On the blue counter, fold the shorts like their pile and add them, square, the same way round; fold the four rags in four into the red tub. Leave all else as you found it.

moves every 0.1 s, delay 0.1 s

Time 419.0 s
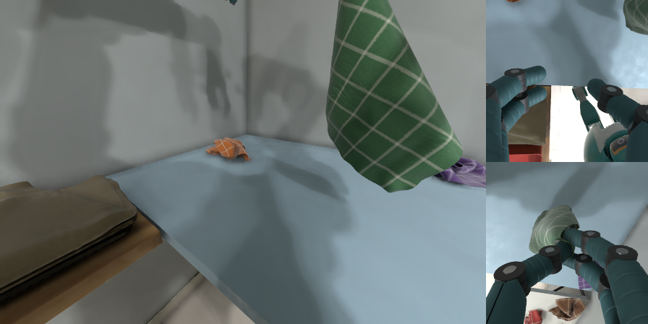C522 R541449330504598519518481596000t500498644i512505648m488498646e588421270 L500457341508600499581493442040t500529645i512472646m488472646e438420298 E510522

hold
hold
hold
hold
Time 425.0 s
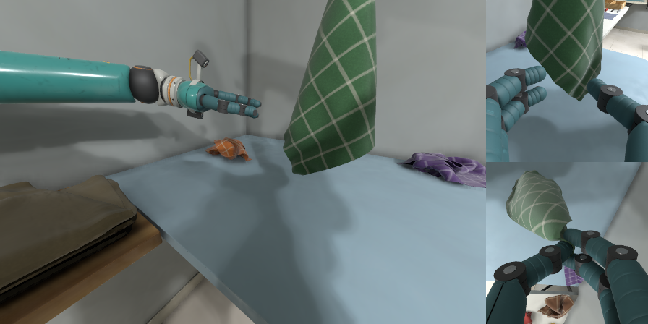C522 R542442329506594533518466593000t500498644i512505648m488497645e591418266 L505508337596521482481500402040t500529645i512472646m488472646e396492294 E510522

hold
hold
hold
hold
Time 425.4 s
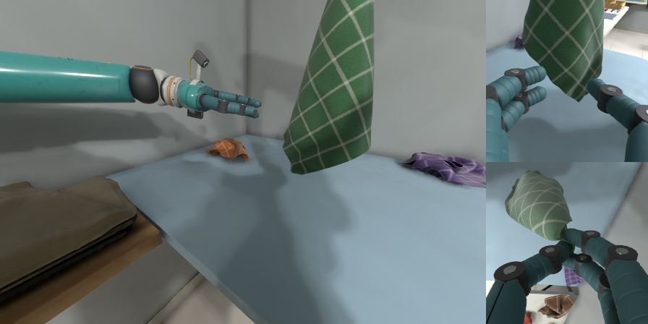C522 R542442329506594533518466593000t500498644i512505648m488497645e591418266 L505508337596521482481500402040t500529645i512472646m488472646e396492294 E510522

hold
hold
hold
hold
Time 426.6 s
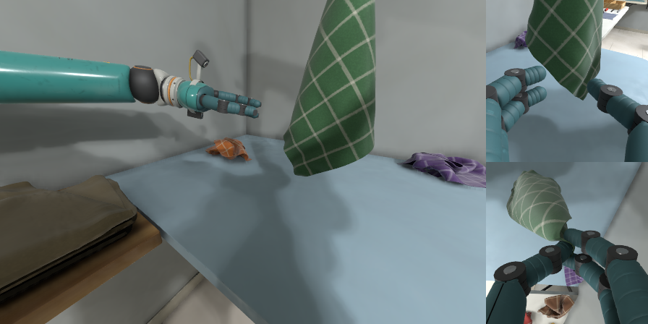C522 R542442329506594533518466593000t500498644i512505648m488497645e591418266 L505508337596521482481500402040t500529645i512472646m488472646e396492294 E510522

hold
hold
hold
hold
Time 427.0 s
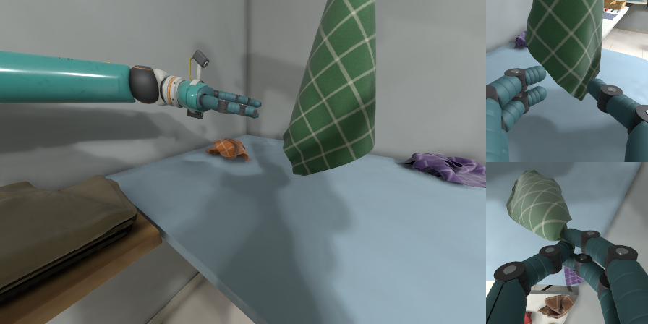C522 R542442329506594533518466593000t500498644i512505648m488497645e591418266 L505508337596521482481500402040t500529645i512472646m488472646e396492294 E510522

hold
hold
hold
hold
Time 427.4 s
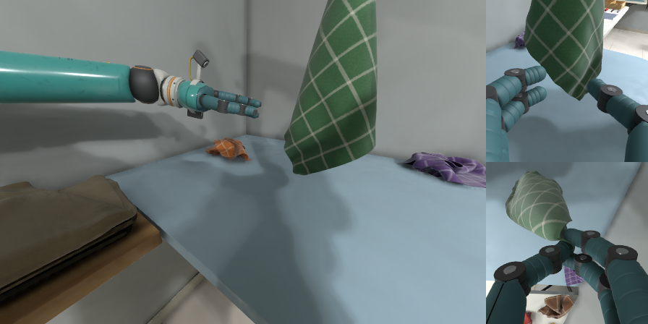C522 R542442329506594533518466593000t500498644i512505648m488497645e591418266 L505508337596521482481500402040t500529645i512472646m488472646e396492294 E510522

hold
hold
hold
hold
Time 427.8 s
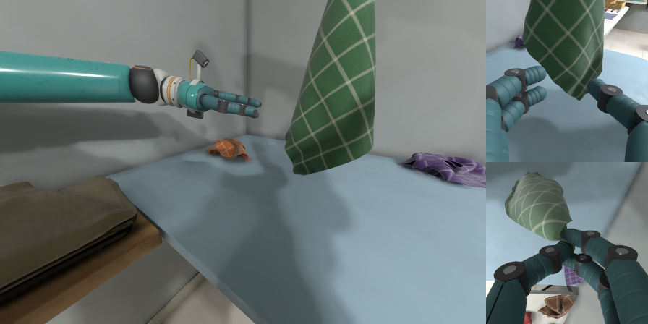C522 R542442329506594533518466593000t500498644i512505648m488497645e591418266 L505508337596521482481500402040t500529645i512472646m488472646e396492294 E510522

hold
hold
hold
hold
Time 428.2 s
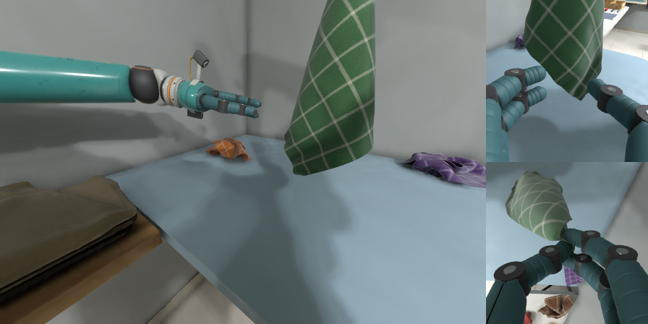C522 R542442329506594533518466593000t500498644i512505648m488497645e591418266 L505508337596521482481500402040t500529645i512472646m488472646e396492294 E510522

hold
hold
hold
hold
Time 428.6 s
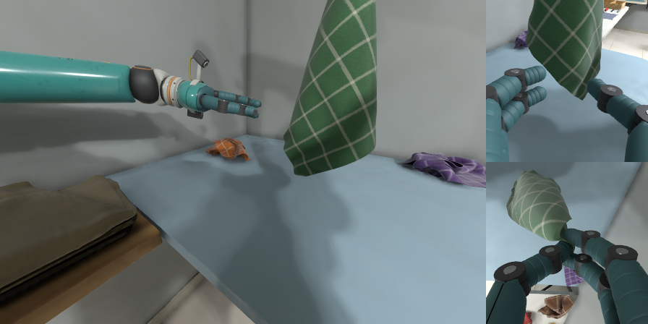C522 R542442329506594533518466593000t500498644i512505648m488497645e591418266 L505508337596521482481500402040t500529645i512472646m488472646e396492294 E510522

R500500500501503501500
R500500501501508503500
R500499501501512504500
R500500502501515505500
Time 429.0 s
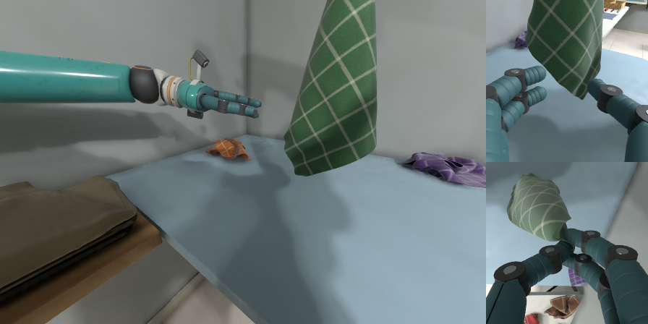C522 R542442330506594533526466590000t500498644i512505648m488497645e591418266 L505508337596521482481500402040t500529645i512472646m488472646e396492294 E510522

R500500502502517506500e499497498
R500500503502517507500
R500499502502517507500
R499500502501517506500
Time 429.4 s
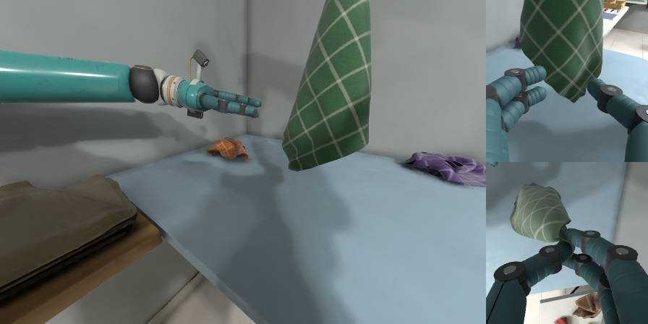C522 R542442331506594534551468580000t500498644i512505648m488497645e591417266 L505508337596521482481500402040t500529645i512472646m488472646e396492294 E510522

R499500502501517506500
R499500502502517506500
R500500502502517506500
R500500502501517506500
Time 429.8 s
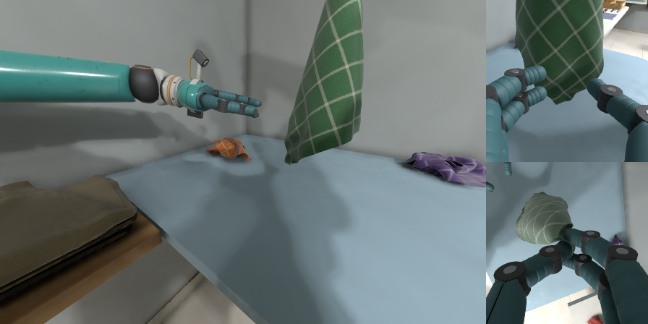C522 R542442332506594534573472563000t500498644i512505648m488497645e590417266 L505508337596521482481500402040t500529645i512472646m488472646e396492294 E510522

R500499503501517506500e498496498
R500499503502516506500
R500500502502516506500
R500502502501517506500
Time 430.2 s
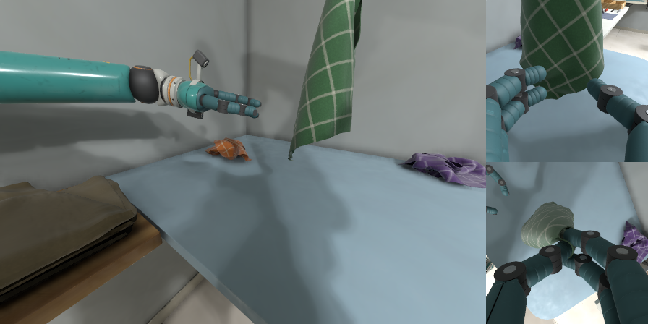C522 R542442333506594534589479541000t500498643i512505648m488497645e589416266 L505508336596521482481500402040t500529645i512472646m488472646e396492294 E510522

R500500503501517506500
R500499503502517506500
R499500502502517506500
R499500502501517506500
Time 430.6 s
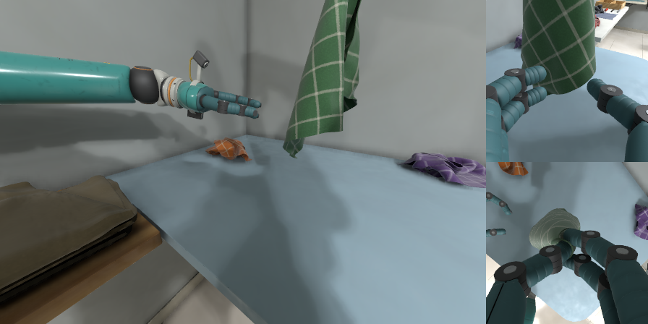C522 R542442334506594534598487516000t500498643i512505648m488496645e589416266 L505508337596521482481500402040t500529645i512472646m488472646e396492294 E510522

R500500502501517506500
R500500502501517506500e498497498
R500500502501517506500
R499500502502516506500
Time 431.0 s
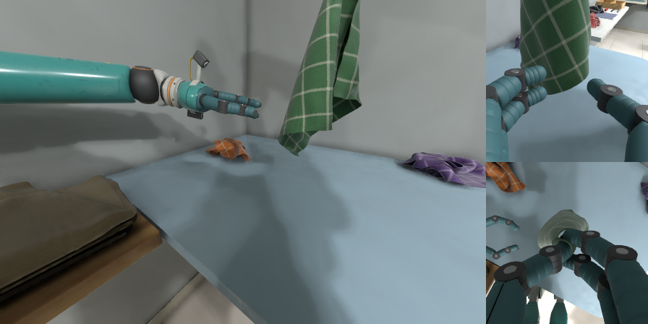C522 R542442335506594534599497490000t500498643i512505648m488496644e588415266 L505508337596521482481500402040t500529645i512472646m488472646e396492294 E510522

R499500503502516506500
R500500503501517506500 L501500500
R500500502501517506500
R500499502501517506500
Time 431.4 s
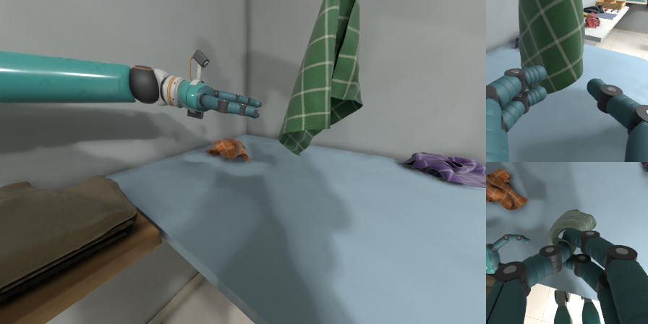C522 R542442336506594534593506465000t500498643i512505648m488496644e587415266 L505508337596521482481500402040t500529645i512472646m488472646e396492294 E510522

R500499502501517506500
R499500502501516506500e496494497
R498501501501513504500e493483488
R500500501501509503500e490476482
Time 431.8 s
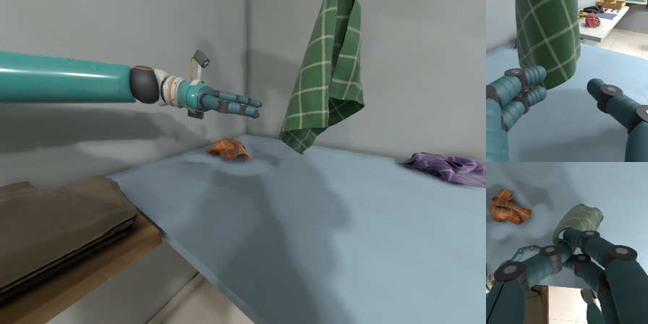C522 R541442337506594534581515443000t500498643i512505648m488496644e585413266 L505508337596521482481500402040t500529645i512472646m488472646e396492294 E510522

R501499500501505502500
Re498494495
hold
hold
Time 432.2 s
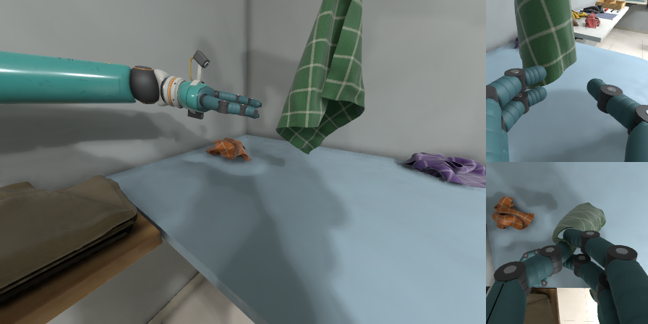C522 R541442337507594534577517438000t500498643i512505648m488496644e583407261 L505508337596521482481500402040t500529645i512472646m488472646e396492294 E510522

hold
hold
hold
hold
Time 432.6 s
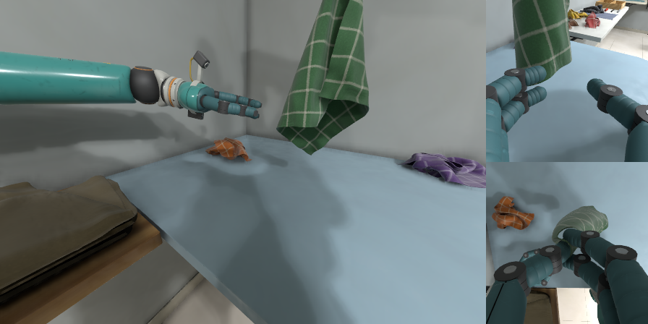C522 R541443337507594534577517438000t500498643i512504648m488496644e583407261 L505508337596521482481500402040t500529645i512472646m488472646e396492294 E510522

hold
hold
hold
hold
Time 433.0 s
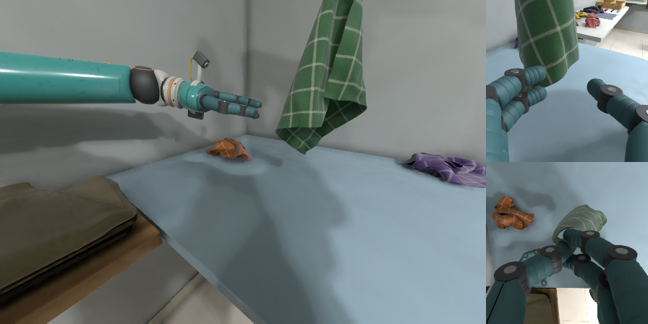C522 R541443337507594534577517438000t500498643i512504648m488496644e583407261 L505508337596521482481500402040t500529645i512472646m488472646e396492294 E510522

hold
hold
hold
hold
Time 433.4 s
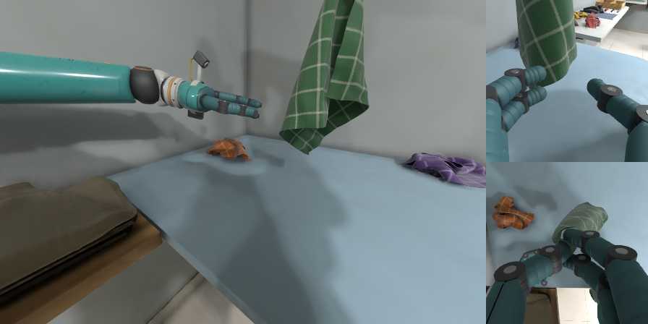C522 R541443337507594534577517438000t500498643i512504648m488496644e583407261 L505508337596521482481500402040t500529645i512472646m488472646e396492294 E510522

hold
hold
hold
hold
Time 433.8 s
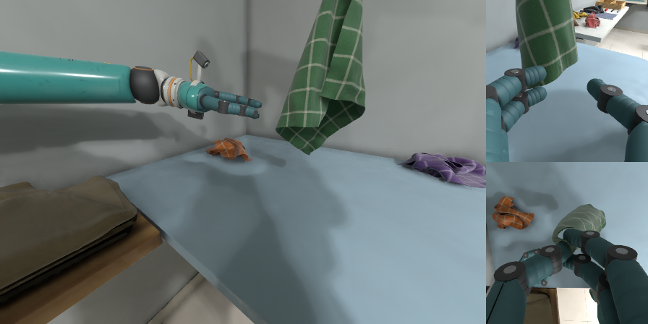C522 R541443337507594534577517438000t500498643i512505648m488496644e583407261 L505508337596521482481500402040t500529645i512472646m488472646e396492294 E510522

hold
hold
hold
hold
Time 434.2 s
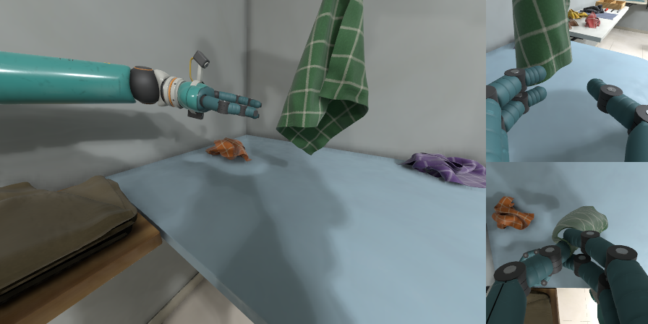C522 R541443337507594534577517438000t500498644i512505648m488496644e583407261 L505508337596521482481500402040t500529645i512472646m488472646e396492294 E510522

hold
hold
hold
hold
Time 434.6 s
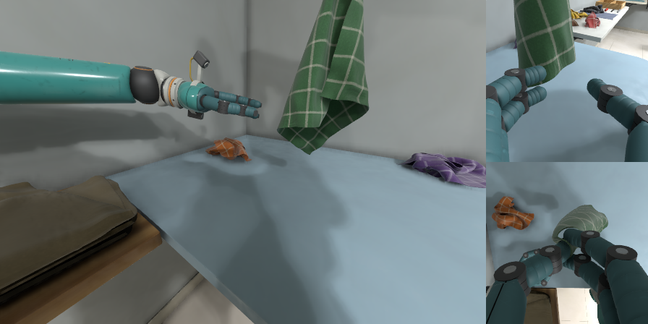C522 R541443337507594534577517438000t500498643i512505648m488496644e583407261 L505508337596521482481500402040t500529645i512472646m488472646e396492294 E510522

hold
hold
hold
hold
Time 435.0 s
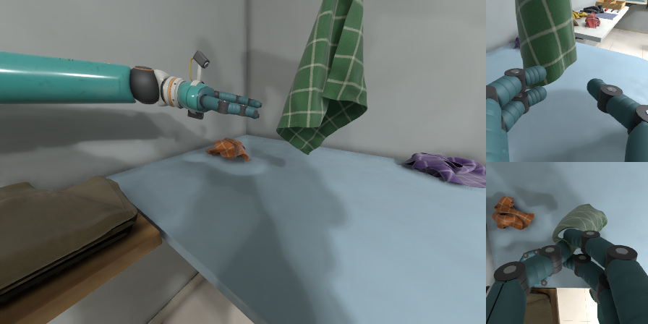C522 R541443337507594534577517438000t500498644i512505648m488496644e583407261 L505508337596521482481500402040t500529645i512472646m488472646e396492294 E510522

hold
hold
hold
hold
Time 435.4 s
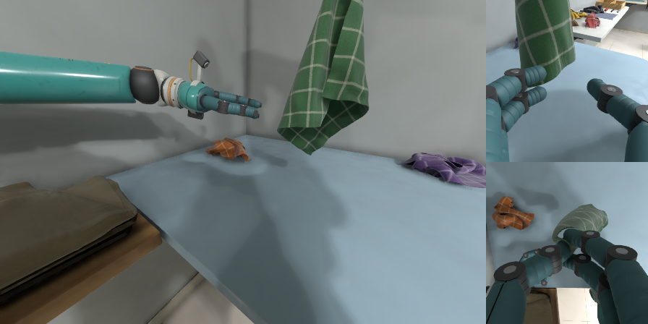C522 R541443337507594534577517438000t500498644i512505648m488496644e583407261 L505508337596521482481500402040t500529645i512472646m488472646e396492294 E510522

hold
hold
hold
hold
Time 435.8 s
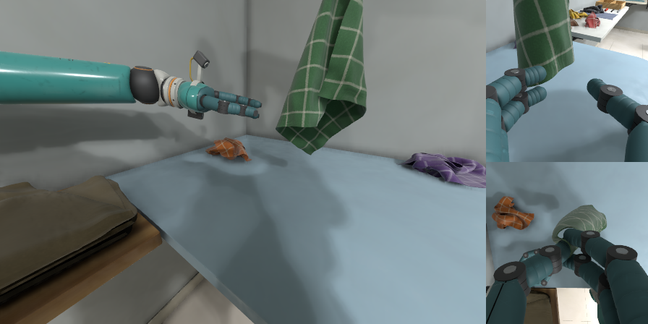C522 R541443337507594534577517438000t500498644i512505648m488496644e583407261 L505508337596521482481500402040t500529645i512472646m488472646e396492294 E510522

hold
hold
hold
hold
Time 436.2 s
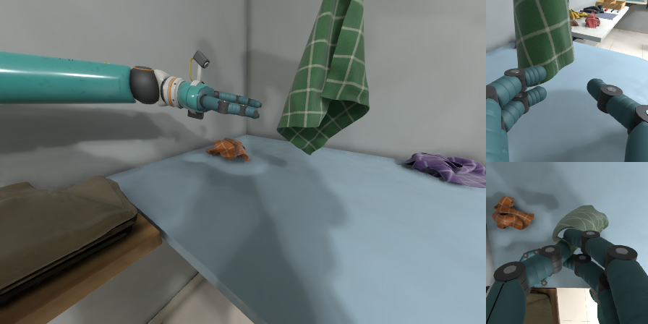C522 R541443337507594534577517438000t500498644i512505648m488496644e583407261 L505508337596521482481500402040t500529645i512472646m488472646e396492294 E510522

hold
hold
hold
hold
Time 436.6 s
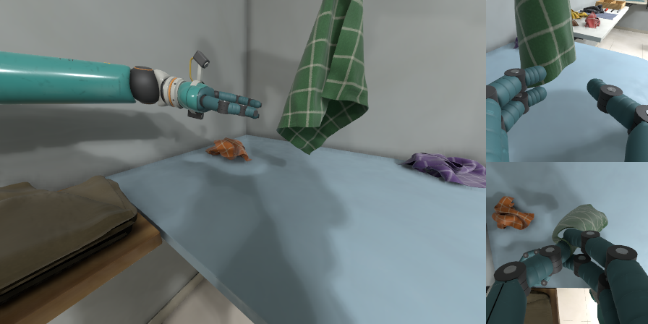C522 R541443337507594534577517438000t500498644i512505648m488496644e583407261 L505508337596521482481500402040t500529645i512472646m488472646e396492294 E510522

hold
hold
hold
hold
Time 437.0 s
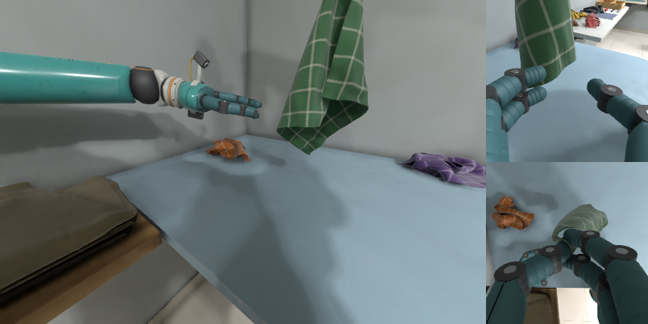C522 R541443337507594534577517438000t500498643i512505648m488495644e583407261 L505508337596521482481500402040t500529645i512472646m488472646e396492294 E510522

hold
hold
Rm500484490 L502498496500496499500t500498500i500501500m500501500
L504494490500492498500t500495500i500504500m500505500e487504490
L506491484500489498500e483506485
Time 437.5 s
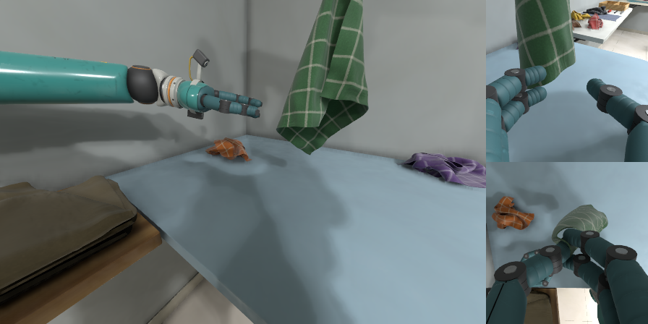C522 R541443337506594534577517438000t500499643i512504648m488495644e583407261 L506507335597520486486500401039t500528645i512472646m488472646e395492293 E510522

L508489480500486497500t500495500i500504500m500505500e481503484
R500499500 L510486479500484496500i500504500m500504500e482495486
L511488479500484497500t500497500i500502500m500502500e486484493
L516488483501486497500t500490497i500507498m500507498e495472504
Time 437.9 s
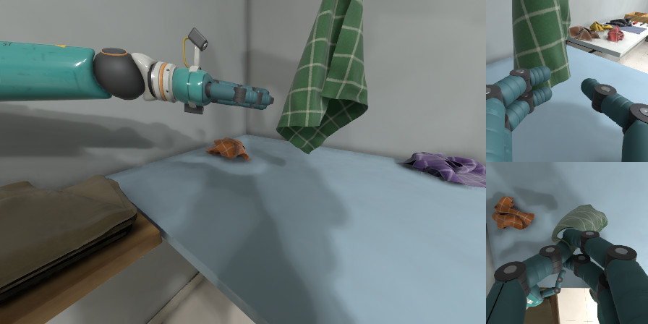C522 R541442337507594534577517438000t500498643i512504648m488495644e583407261 L510502327598516507507500400028t500523645i512477646m488478646e388492287 E510522

L520491487500489496500t500498500i500501500m500502500
L522491490500490496500t500502501i500501501m500500501
L522492492501490497500m500498501
L518493494501491498500
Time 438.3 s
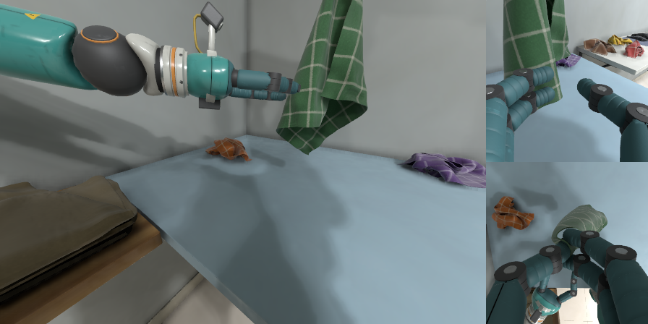C522 R541443337507594534577517438000t500498644i512504648m488495644e583407261 L518498322596510524524500403024t500520645i512479646m488480647e389477293 E510522

L514497494500493499500t500501500
L509499496500495500500
L504500499
hold
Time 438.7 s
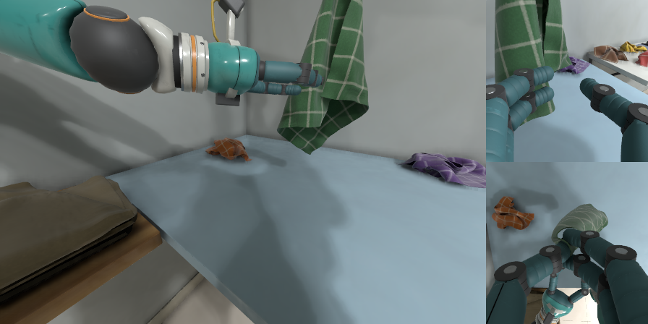C522 R541443337507594534577517438000t500498644i512504648m488495644e583407261 L524496320594509533534500406026t500522646i512479647m488479647e398467299 E510522

hold
hold
hold
hold
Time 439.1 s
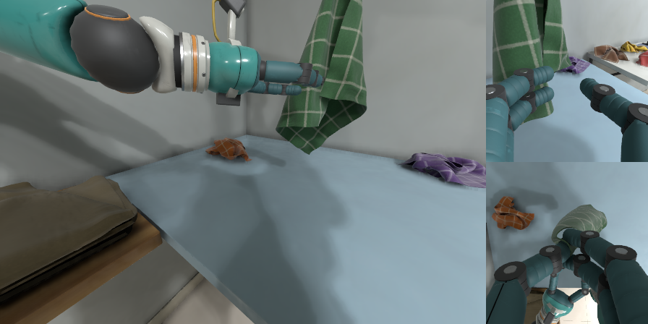C522 R541443337507594534577517438000t500498644i512504648m488495644e583407261 L524496320594509533534500406026t500522646i512479647m488479647e398467299 E510522

hold
hold
hold
hold
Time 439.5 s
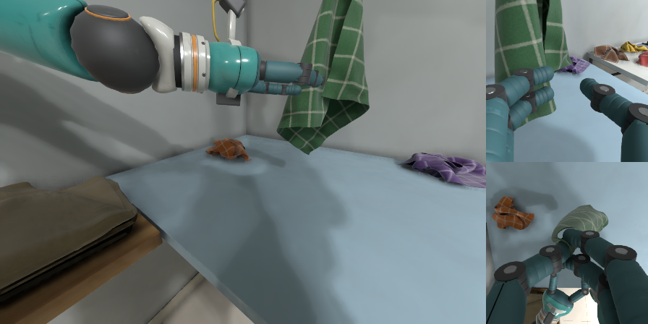C522 R541443337507594534577517438000t500498644i512504648m488495644e583407261 L524496320594509533533500406026t500522646i512479647m488479647e398467299 E510522

hold
hold
hold
hold
hold
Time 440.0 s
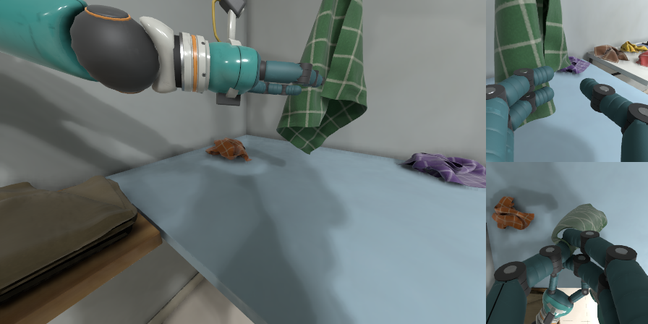C522 R541443337507594534577517438000t500498644i512504648m488495644e583407261 L524496320594509533533500406026t500522646i512479647m488479647e398467299 E510522

hold
hold
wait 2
L502500501500501500500
L505501502500503499500
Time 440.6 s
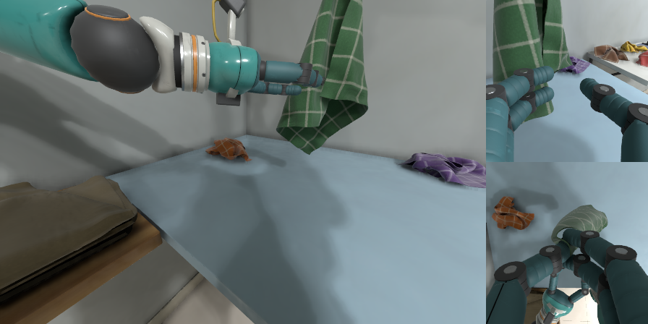C522 R541443337507594534577517438000t500498644i512504648m488495644e583407261 L524496320594509533533500406026t500522646i512479647m488479647e398467299 E510522

L508502503500505499500
L509502505500506499500
L510501505500506498500
L511503505500507498500
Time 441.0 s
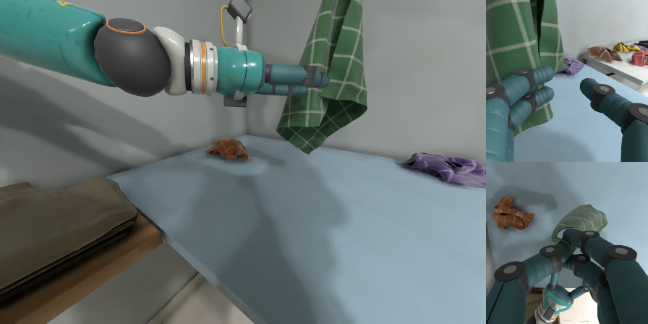C522 R541443337507594534577517438000t500498644i512504648m488495644e583407261 L527497322596507526526500403026t500522646i512479647m488479647e400474300 E510522

L511503505501507499500
L509502506501506499500
L508501507500505499500
L505502510500504499500
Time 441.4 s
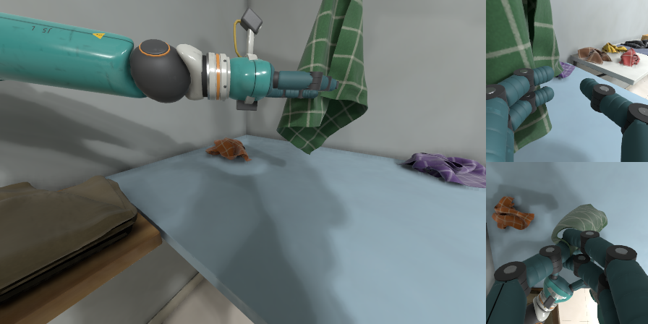C522 R541443337507594534577517438000t500498644i512504648m488495644e583407261 L532498323598505517517500401026t500522646i512479647m488479647e401483300 E510522

L504501512500504499500
L504501512500504499500
L504500511500503499500
L504500511500503499500
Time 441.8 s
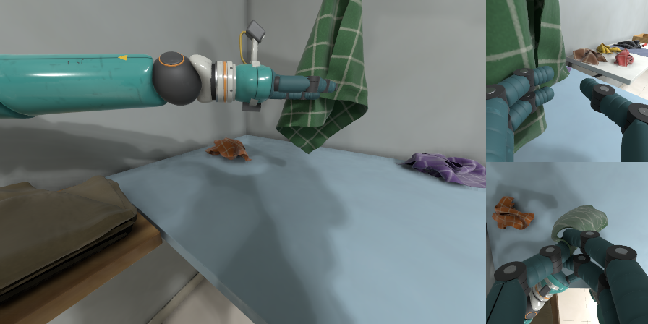C522 R541442337507594534577517438000t500498644i512504648m488495644e583407261 L534498328599504510510500401026t500522646i512479647m488479647e405499297 E510522

L503500509500503499500
L502501506500502500500
L501500503500501500500
hold
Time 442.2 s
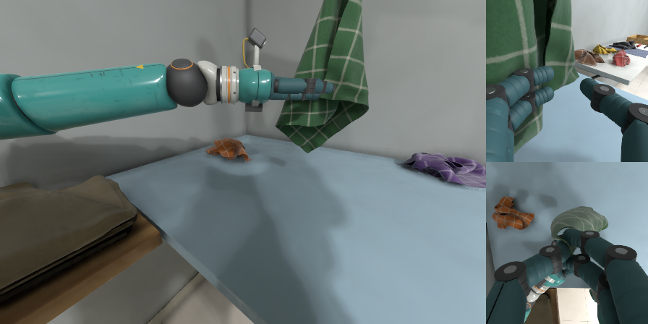C522 R541443337507594534577517438000t500498644i512504648m488495644e583407261 L535498332600503506506500400026t500522646i512479647m488479647e410505296 E510522

hold
hold
hold
hold
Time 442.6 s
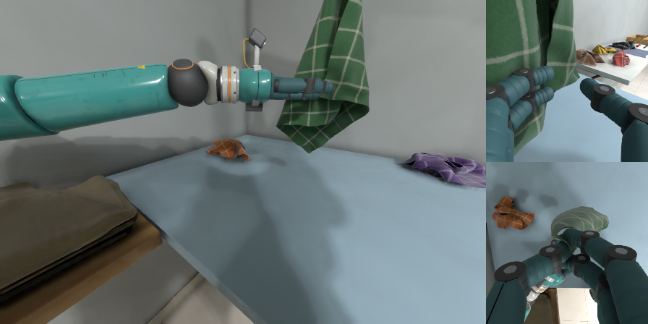C522 R541443337507594534577517438000t500498643i512504648m488495644e583407261 L535498332600503506506500400026t500522646i512479647m488479647e410505296 E510522

hold
hold
hold
hold
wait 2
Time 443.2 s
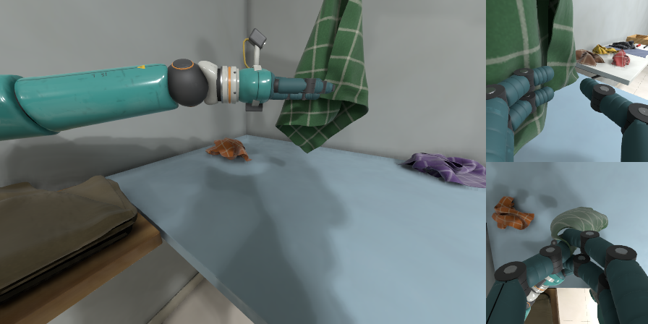C522 R541443337507594534577517438000t500499643i512504648m488495644e583407261 L535498332600503506506500400026t500522646i512479647m488479647e410505296 E510522

hold
hold
L501500502t500505500i500495500m500495500
L501500504
L501500506
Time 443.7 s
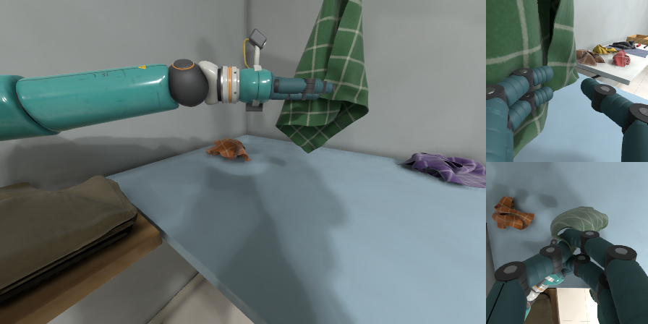C522 R541443337507594534577517438000t500499643i512504648m488495644e583407261 L535498332600503506506500400030t500524646i512477647m488477647e410505296 E510522

L501500507t500502500
L503500506m500499500
L506500504
L508500502
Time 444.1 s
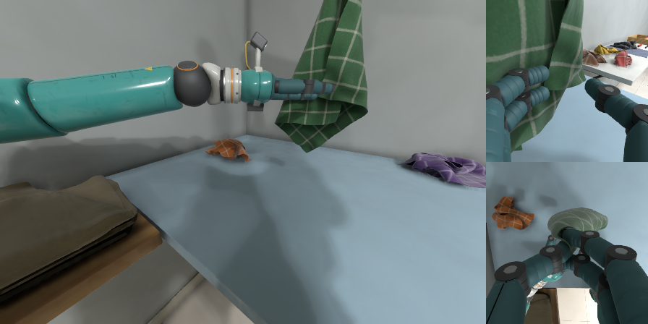C522 R541443337507594534577517438000t500499643i512504648m488495644e583407261 L536498335600503506506500400036t500527646i512474647m488474647e412506297 E510522

L509500501
L508500501
L508501501
L507501500
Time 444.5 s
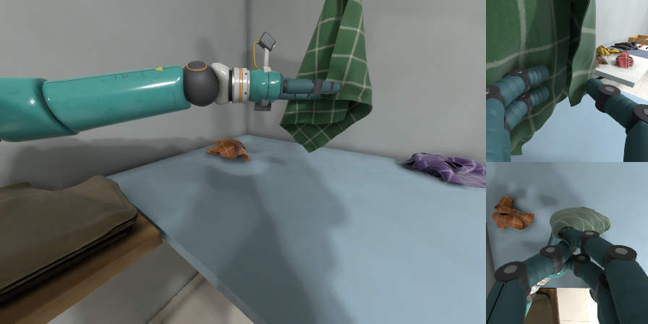C522 R541443337507594534577517438000t500499643i512504648m488495644e583407261 L540498336600503506506500400036t500527646i512474647m488474647e415506298 E510522

L505500500
hold
hold
hold
